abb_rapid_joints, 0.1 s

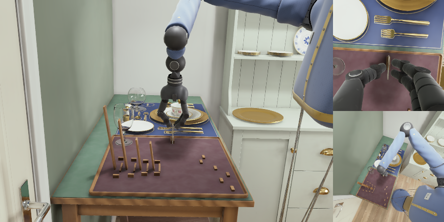R joints 104 23 -123 117 -71 -2 -10, 636 -124 92, 3 -17 -98, -98 -18 1, 12, tips 0 -17 177, 15 17 178, -15 17 178. Torso joints 893. Base. Camera 474 1110 510, 15 -95 -28, -99 -16 3
MoveAbsJ [104.3,23.4,-122.5,117.4,-70.6,-1.7,-9.8], vmax, fine, tool0;
g_MoveTo 11.8;
Set_thumb [0.0,-17.4,176.9];
Set_index [15.2,16.9,178.1];
Set_middle [-15.2,16.8,178.2];
Set_torso [892.6];
Set_base [0.0,0.0,0.0];

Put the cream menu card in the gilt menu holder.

MoveAbsJ [103.6,23.3,-122.8,117.2,-70.2,-2.6,-9.8], vmax, fine, tool0;
g_MoveTo 1.8;
Set_thumb [0.0,-11.3,176.9];
Set_index [15.2,11.9,178.1];
Set_middle [-15.2,11.7,178.2];
